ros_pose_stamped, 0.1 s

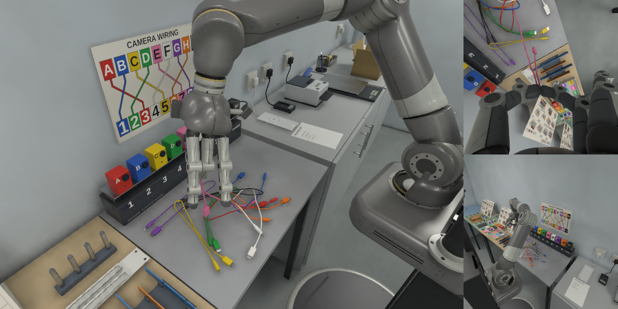R 387 482 1177, 0 25 -97, -94 34 8, 0, tips 0 -12 159, 30 108 170, 0 8 161, -30 94 177. Base. Camera 1 725 1558, 59 -54 -60, -67 -75 1
pose: {position: {x: 0.3869, y: 0.4816, z: 1.1772}, orientation: {x: -0.567, y: 0.814, z: 0.103, w: 0.073}}
gripper: {position: 0.0000}
thumb: {thumb_x: 0.0000, thumb_y: -0.0117, thumb_z: 0.1594}
index: {index_x: 0.0303, index_y: 0.1077, index_z: 0.1705}
middle: {middle_x: 0.0000, middle_y: 0.0076, middle_z: 0.1613}
ring: {ring_x: -0.0303, ring_y: 0.0941, ring_z: 0.1767}
base: {forward: 0.0000, left: 0.0000, turn_left: 0.000}

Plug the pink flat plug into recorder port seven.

pose: {position: {x: 0.3806, y: 0.5096, z: 1.1752}, orientation: {x: -0.569, y: 0.808, z: 0.122, w: 0.095}}
thumb: {thumb_x: 0.0000, thumb_y: -0.0008, thumb_z: 0.1524}
index: {index_x: 0.0303, index_y: 0.1072, index_z: 0.1712}
middle: {middle_x: 0.0000, middle_y: -0.0091, middle_z: 0.1505}
ring: {ring_x: -0.0303, ring_y: 0.0946, ring_z: 0.1761}
